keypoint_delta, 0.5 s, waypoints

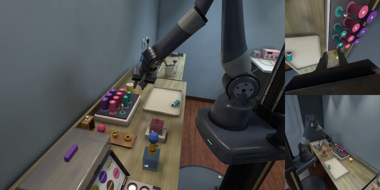R -3 380 788, -25 84 48, -97 -21 -13, 33. Base. Camera 1344, 2 48 88, 100 -4 0

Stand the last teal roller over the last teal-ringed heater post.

R605487586486532384490521421 B500500500
